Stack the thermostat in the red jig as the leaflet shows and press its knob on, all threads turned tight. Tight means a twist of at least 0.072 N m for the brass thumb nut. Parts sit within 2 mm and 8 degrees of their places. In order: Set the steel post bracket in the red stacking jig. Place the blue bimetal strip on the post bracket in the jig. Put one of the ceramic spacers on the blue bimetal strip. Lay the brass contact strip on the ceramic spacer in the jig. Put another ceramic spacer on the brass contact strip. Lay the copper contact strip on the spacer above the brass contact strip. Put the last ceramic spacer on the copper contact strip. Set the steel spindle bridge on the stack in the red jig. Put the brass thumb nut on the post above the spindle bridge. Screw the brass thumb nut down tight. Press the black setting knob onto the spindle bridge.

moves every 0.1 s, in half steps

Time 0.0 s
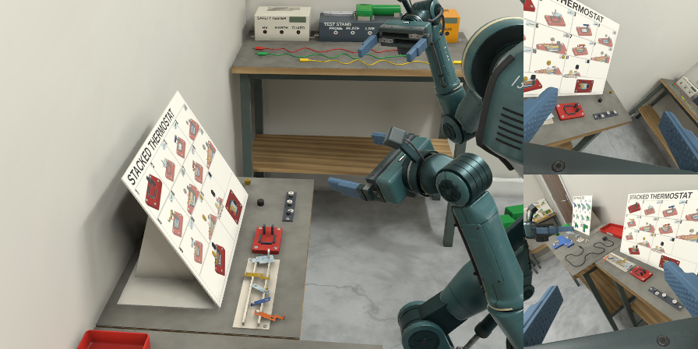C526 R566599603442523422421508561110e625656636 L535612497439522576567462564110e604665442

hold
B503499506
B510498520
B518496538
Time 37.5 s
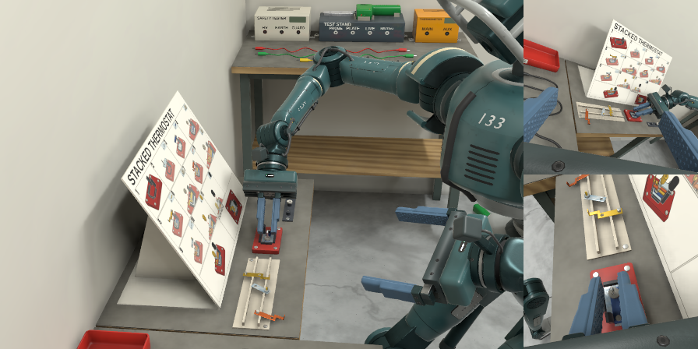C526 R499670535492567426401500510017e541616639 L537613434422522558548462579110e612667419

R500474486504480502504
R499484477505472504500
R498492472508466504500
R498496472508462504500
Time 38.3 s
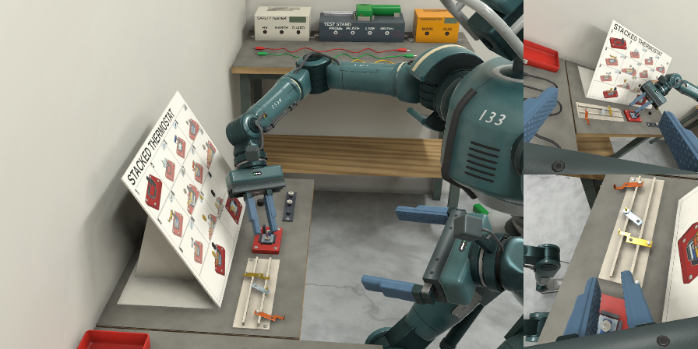C526 R499665525521573435407494463024e528616623 L537613434422522558548462579110e612667420

R499504474508464504500
R498500475508464504500
R498500475506464506500
R498500475506462506500
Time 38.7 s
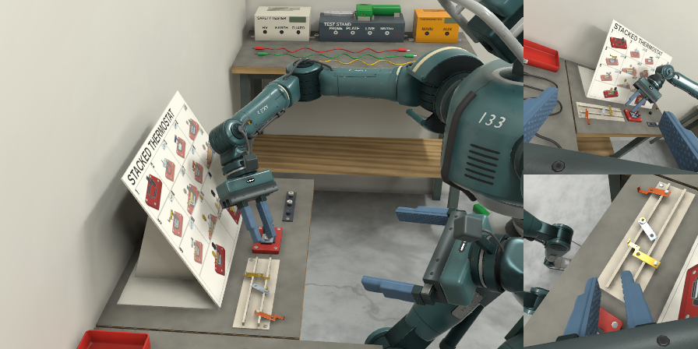C526 R499666520535577447421494439024e522616611 L537613434422522558548462579110e612667420

R498502475507462507500
R496502476509464506500
R496504476508464504500
R496508476506462506500
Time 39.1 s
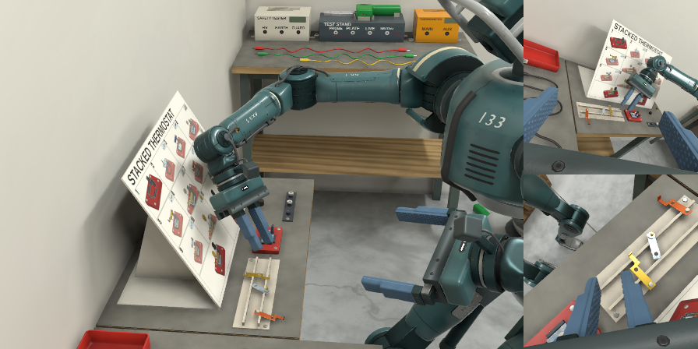C526 R498666515544581462441495419024e517616596 L537613434422522558548462579110e612667420

R496512476506462506500
R494514477507464507500
R496516479509464506500
R496518479508464504500
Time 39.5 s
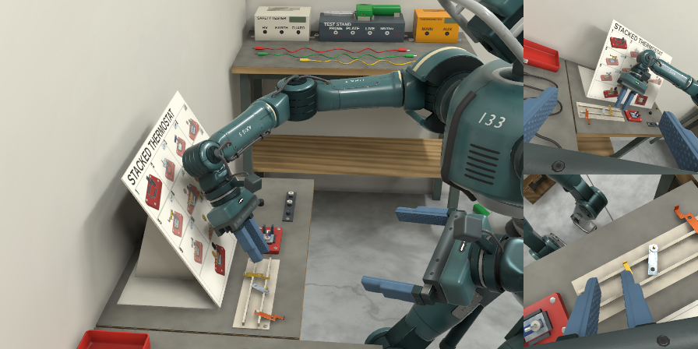C526 R497669510549584477463496407024e516616580 L537613434422522558548462579110e612667420

R496516479506466506500
R496512483505474504500
R496506491502484503500
R497504495501492502500
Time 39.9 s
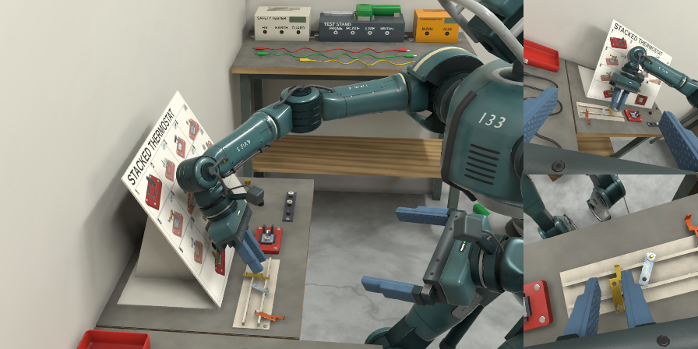C526 R496672506550586492485500401024e518616567 L537613434422522558548462579110e612667420

hold
hold
hold
R502510499500500500493
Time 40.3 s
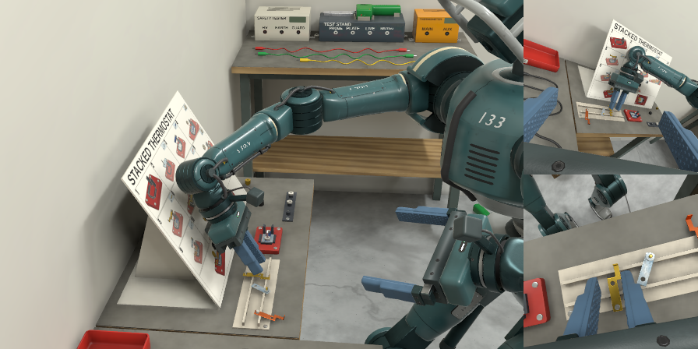C526 R496672506550587493486500401024e518616566 L537613434422522558548462579110e612667420

R503520501500498500491
R503520501
R500514500
R499508498
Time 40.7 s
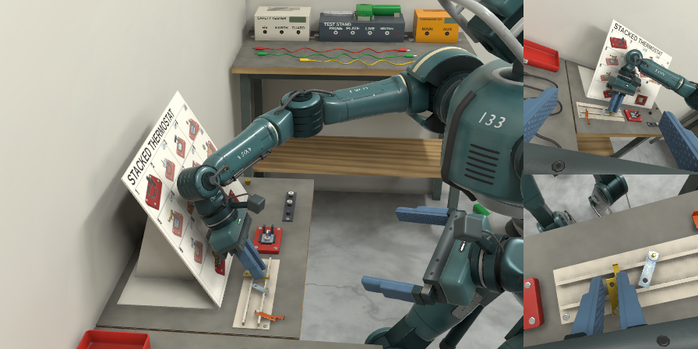C526 R496676506550586493487500401015e518618566 L537613434422522558548462579110e612667420

R500504500
hold
hold
hold
R500500500500500500495
